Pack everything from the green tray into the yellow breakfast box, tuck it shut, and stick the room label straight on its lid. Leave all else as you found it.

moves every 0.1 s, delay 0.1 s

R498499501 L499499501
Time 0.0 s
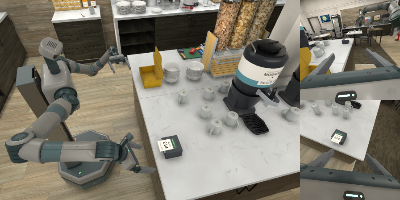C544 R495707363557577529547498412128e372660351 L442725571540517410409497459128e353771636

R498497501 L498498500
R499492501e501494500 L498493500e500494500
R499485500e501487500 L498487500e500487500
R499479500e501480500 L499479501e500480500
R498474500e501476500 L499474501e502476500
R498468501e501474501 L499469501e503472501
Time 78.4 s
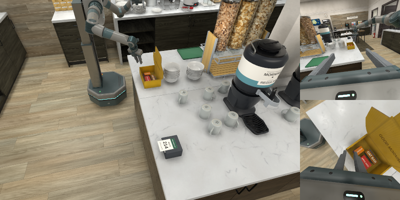C544 R475739622519593530586498450030e382653619 L462682824516517403401497484128e392728909

B467482523
B473485519
B479489515
B485492511
B492496507
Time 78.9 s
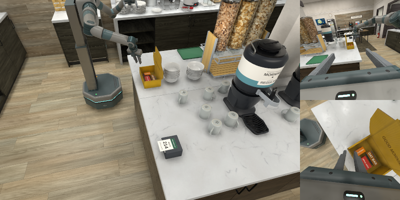C544 R474739622517593531590498456030e381653613 L446682822522518404403497477128e371728903

B497498502
B500497500
B500493500
B499489500
B497485499
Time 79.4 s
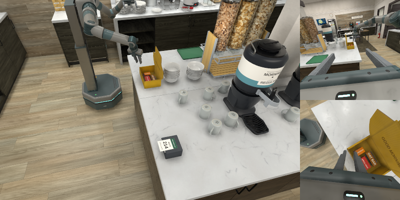C544 R475739621517594531590498456030e381653611 L446682822523517404403497477128e370728901

B497480499
B497476500
B497473500
B496469500
B496465500
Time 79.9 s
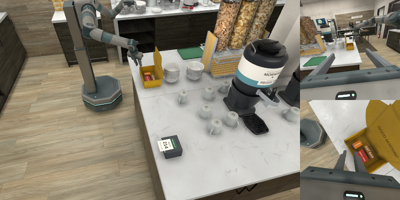C544 R476739606517594531590498456030e383652596 L448682807522517404403497477128e372728886

B495462500
B495458499
B494455499
B494451499
B493449499
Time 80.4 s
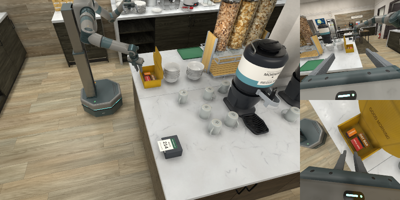C544 R478739582517594531590498456030e385652573 L450682783522517404403497477128e374728863

B493446500
B493443500
B493440499
B493439499
B492437499
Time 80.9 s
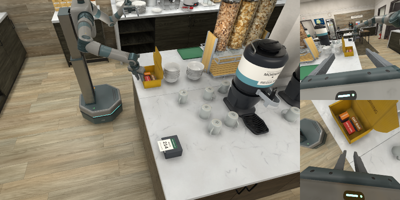C544 R481739549517594531590498455030e388652541 L454682750522517404403497477128e378728831

B492435499
B492433499
B492432499
B491431499
B491430499
